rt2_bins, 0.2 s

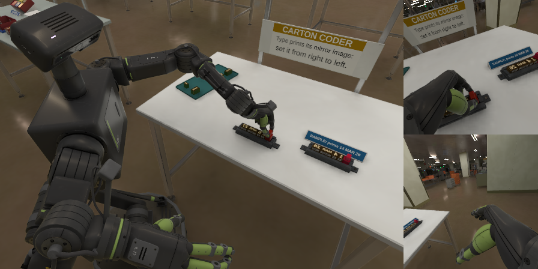R 320 -426 264, 63 37 -68, 65 -73 20, 96, tips 15 -12 123, 21 106 124, 4 106 125, -13 107 122, -28 104 102. L 632 11 58, 29 -26 -92, -69 -73 -1, 6, tips 15 -33 124, 15 -62 125, 7 -45 62, -10 -43 56, -22 -42 51. Base. Camera 309 -611 705, 7 71 -70, 99 -13 -3

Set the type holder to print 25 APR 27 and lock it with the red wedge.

0 128 128 128 128 128 128 0 128 128 128 128 128 128 128 128 128 128 128 128 128 128 128 128 128 126 128 128 128 255 128 128 128 128 128 128 128 128 128 128 128 128 128 128 128 128 128 128
